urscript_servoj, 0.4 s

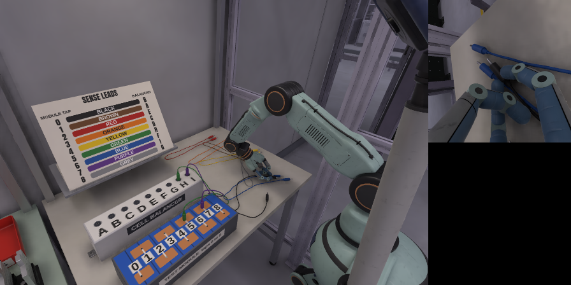R joints 2 53 89 -28 76 -18, 374 -128 16, -62 -44 -65, 54 37 -76, 17, tips 0 27 99, 14 2 145, -8 2 142. Torso joints 279. Base. Camera -48 664 742, 60 -59 -54, -68 -73 3
servoj([0.0301, 0.9225, 1.5447, -0.4915, 1.3234, -0.3166])
rq_move(224)
set_thumb([0.000, 0.027, 0.099])
set_index([0.014, 0.002, 0.145])
set_middle([-0.008, 0.002, 0.142])
set_torso([0.279])
set_base([0.000, 0.000, 0.0000])

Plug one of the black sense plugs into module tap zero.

servoj([0.0149, 0.6882, 1.6595, -0.4519, 1.3192, -0.3674])
rq_move(251)
set_index([0.002, 0.003, 0.140])
set_middle([0.006, -0.002, 0.133])
